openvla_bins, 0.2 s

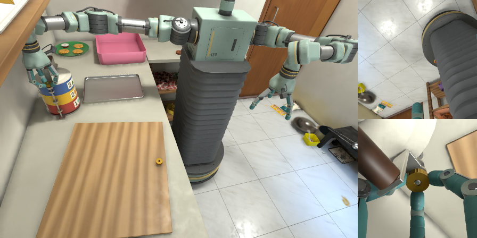R -557 -148 830, -10 72 69, 65 58 -50, 22, tips 0 -22 146, 19 11 146, -11 6 143. L 384 -56 834, -10 72 69, -98 5 -20, 142, tips 0 82 147, 71 -41 147, -71 -41 147. Base. Camera 732, 10 -72 -69

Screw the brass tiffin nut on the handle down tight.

130 128 128 135 81 83 43 128 124 129 133 131 129 126 130 128 128 128 128 128 128 128 255 128 128 128 128 128 128 128 128 128 128 128 128
